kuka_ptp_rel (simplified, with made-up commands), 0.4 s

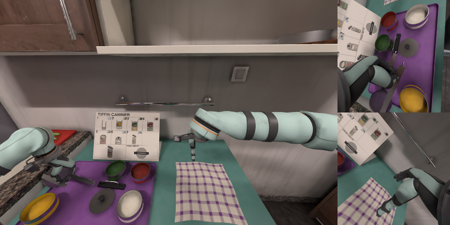R joints 107 54 -81 110 -139 94 -125, 526 -71 245, 0 0 -100, 100 0 0, 81, tips 13 -10 103, 18 89 104, 3 90 105. L joints 32 76 -9 100 123 -120 25, 431 439 149, -39 30 -87, -70 53 49, 0, tips 14 -39 100, 17 -48 104, 4 -48 104. Torso joints 222. Base. Camera 170 6 578, 90 4 -43, 4 -100 -1

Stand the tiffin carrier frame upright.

L: PTP_REL {A1 -9.30, A2 -0.75, A3 13.17, A4 -3.05, A5 4.22, A6 8.21, A7 -5.50}
L: SET_thumb({thumb_x -0.6, thumb_y 1.3, thumb_z 2.2})
L: SET_index({index_x -0.5, index_y 0.4, index_z -1.5})
